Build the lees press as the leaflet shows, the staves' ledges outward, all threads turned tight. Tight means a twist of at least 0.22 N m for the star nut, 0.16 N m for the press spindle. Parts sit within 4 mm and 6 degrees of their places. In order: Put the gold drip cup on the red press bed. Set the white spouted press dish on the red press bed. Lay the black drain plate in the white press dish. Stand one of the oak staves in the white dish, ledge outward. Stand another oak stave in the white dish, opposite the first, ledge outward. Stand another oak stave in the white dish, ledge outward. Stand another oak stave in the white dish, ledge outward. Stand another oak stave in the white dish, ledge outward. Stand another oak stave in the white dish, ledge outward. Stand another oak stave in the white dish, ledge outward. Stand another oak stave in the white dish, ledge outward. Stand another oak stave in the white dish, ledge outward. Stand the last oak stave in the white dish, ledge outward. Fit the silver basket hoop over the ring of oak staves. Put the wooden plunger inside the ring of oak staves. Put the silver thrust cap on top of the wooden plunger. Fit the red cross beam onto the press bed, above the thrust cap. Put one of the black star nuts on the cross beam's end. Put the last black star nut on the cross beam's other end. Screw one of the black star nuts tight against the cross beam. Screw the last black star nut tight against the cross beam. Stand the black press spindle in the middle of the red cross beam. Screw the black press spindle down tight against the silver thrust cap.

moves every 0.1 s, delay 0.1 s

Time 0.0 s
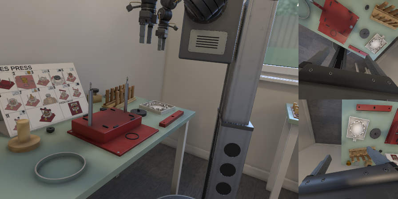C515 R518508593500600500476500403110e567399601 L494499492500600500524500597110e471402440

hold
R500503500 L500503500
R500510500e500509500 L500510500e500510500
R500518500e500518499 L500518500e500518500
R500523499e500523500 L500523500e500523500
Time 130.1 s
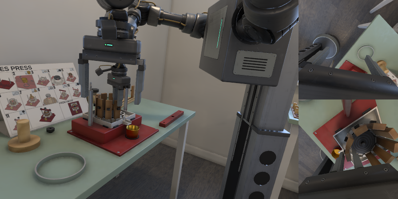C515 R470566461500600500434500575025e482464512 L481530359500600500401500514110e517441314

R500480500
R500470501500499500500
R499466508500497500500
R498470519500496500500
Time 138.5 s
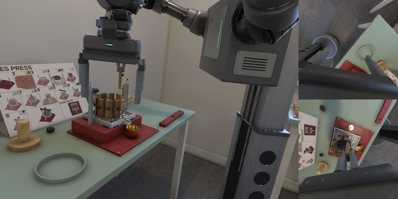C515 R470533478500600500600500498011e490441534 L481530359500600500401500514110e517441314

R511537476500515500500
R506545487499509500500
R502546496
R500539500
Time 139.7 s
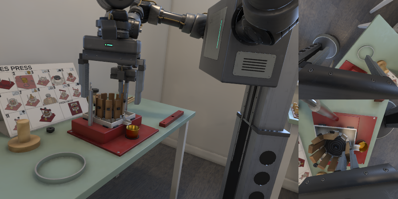C515 R474560469500600499598500478011e483460522 L481530359500600500401500514110e517441314

hold
R501501501501501500500
R502503501
R502504500
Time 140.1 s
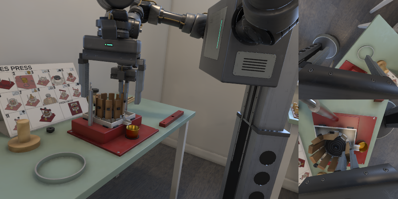C515 R475560469500600500597500477011e483460522 L481530359500600500401500514110e517441314

R501504500
R500507500
R500509500
R500510500
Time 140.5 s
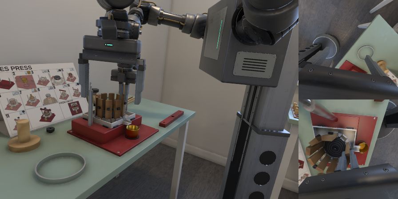C515 R475562469500600500597500477011e482462521 L481530359500600500401500514110e517441314

R500510500
hold
R500502500
hold
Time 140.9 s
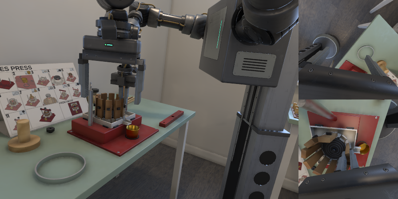C515 R475566469500600500597500477011e482465521 L481530359500600500401500514110e517441314

hold
R500500500500500500514
hold
hold
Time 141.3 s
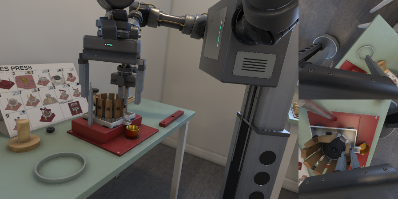C515 R475566469500600500597500477022e482465521 L481530359500600500401500514110e517441314

hold
R501496500
R501490500
R500481501
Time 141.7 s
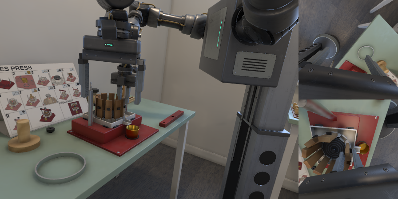C515 R475565469500600500597500477025e482465521 L481530359500600500401500514110e517441314

R500472501
R497468506
R492471515500501500500
R487480523
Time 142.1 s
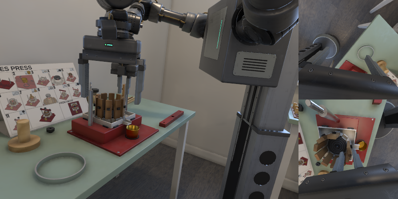C515 R474553470500600500597500477025e483457523 L481530359500600500401500514110e517441314

R484489529500501499500
R482497532500501499500e506495523
R481501534500501500500e506497523
R479504538500501500500
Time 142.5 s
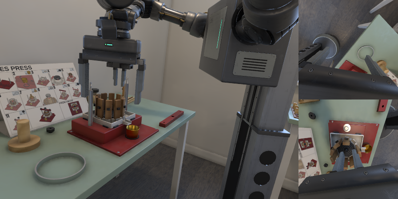C515 R467549483501600500597499475025e486453533 L481530359500600500401500514110e517441314

R475506545
R472508552500502500500
R471508554
R470508555501502501500e507504519
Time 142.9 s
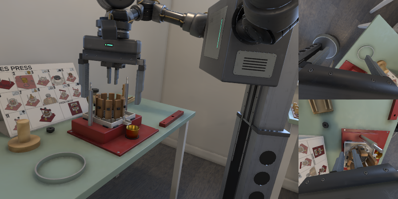C515 R455552502501600500596499473025e488455544 L481530359500600500401500514110e517441314

R470507553e505504513
R472506554e505512516
R476507556500501500500e505517517
R484508559500502500500
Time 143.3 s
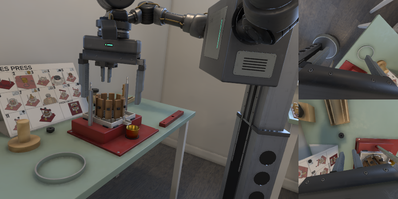C515 R442555525500600500596500472025e491458552 L481530359500600500401500514110e517441314

R494509561e511514524
R505508560500502501500
R514508559
R519507558
